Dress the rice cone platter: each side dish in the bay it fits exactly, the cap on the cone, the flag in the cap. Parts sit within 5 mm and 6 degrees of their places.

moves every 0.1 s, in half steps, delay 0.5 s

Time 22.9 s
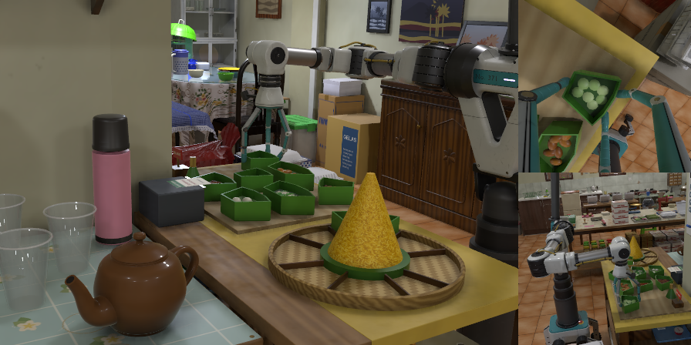C515 R511605691500600500586500551077t500422700i524515700m476515701e583540742

Ri484483493m517482493
hold
hold
R502482497
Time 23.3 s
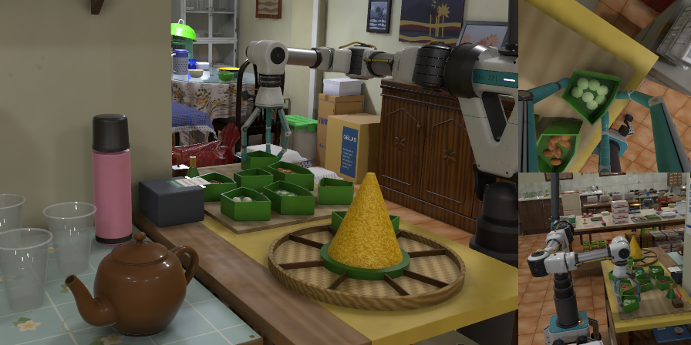C515 R511605691500600500586500551073t500421698i521514701m478514700e583539742

R502466497
R506442492e494502498
R512424484e485504494
R521414464
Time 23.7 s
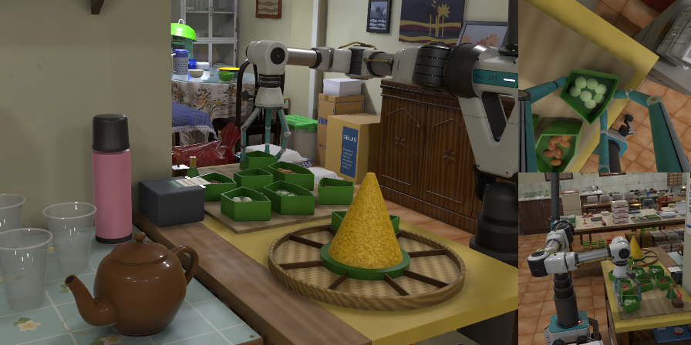C515 R511605691500600500586500551073t500418697i520510700m479510700e583539742

R534414440
R547428411
R561444386
R569464367
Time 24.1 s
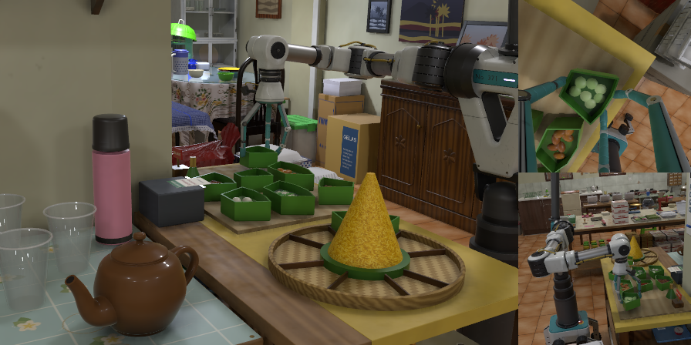C515 R511600690500600500586500551073t500418697i520510700m479510700e583539742

R576478358501498498500
R580488353
R581494351501496498500
R582496350
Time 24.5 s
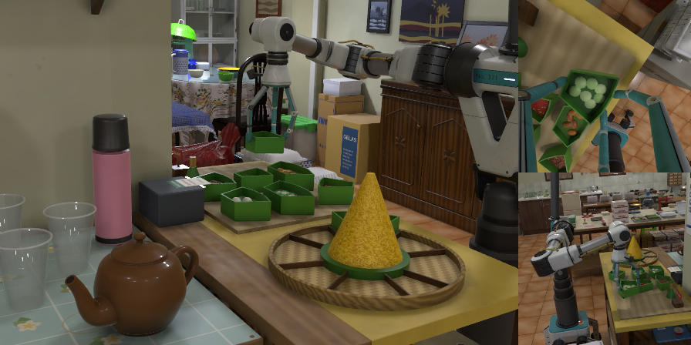C515 R516588680500600500586500551073t500417697i520510700m479510700e579539740

R582498350498496499500
R579498350e392472407
R581498351e392470390
R581496351498498499500e394460374
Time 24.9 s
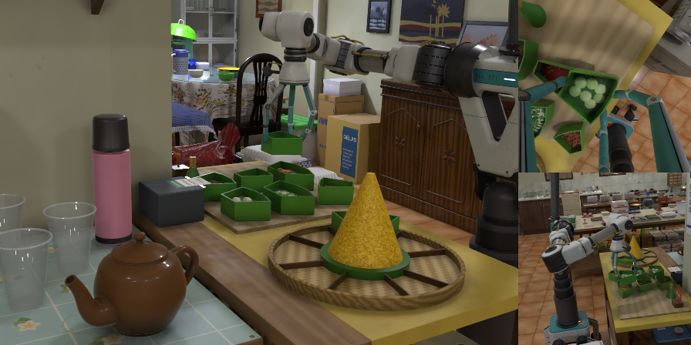C515 R527585658500600501586500552073t500417697i520510700m479510700e568535735

R581496351500496497500
R581496351
R581498351500496497500
R581498351e431468329
